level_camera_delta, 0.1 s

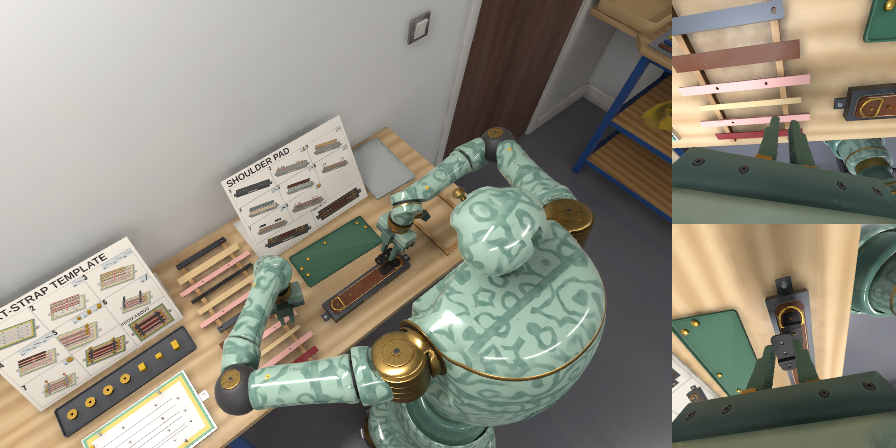R 125 1192 683, -16 98 -13, 62 0 -78, 26. L -162 1178 472, 6 98 -17, 95 0 31, 14. Base. Camera 1277, -2 84 55, 100 3 0

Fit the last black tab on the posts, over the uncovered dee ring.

R456503458500500501474 L500500500500500500500 B500500500
